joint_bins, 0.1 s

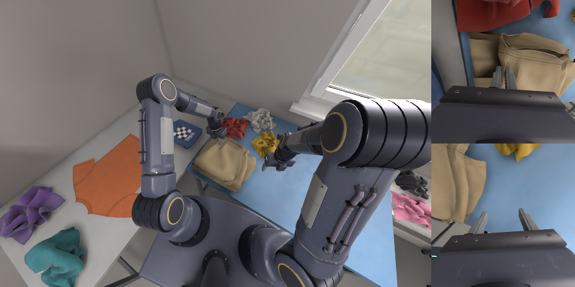R joints -44 42 -42 117 12 33 -19, 396 -145 912, 0 0 -100, 30 -95 0, 69. L joints 7 54 8 89 -24 42 4, 515 158 837, -4 -19 -98, -21 -96 19, 8. Torso joints 554. Base. Camera 41 23 1556, 53 18 -83, 32 -95 0

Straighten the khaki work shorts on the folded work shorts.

128 128 128 128 128 128 128 160 128 128 128 128 128 128 128 14 128 128 128 128
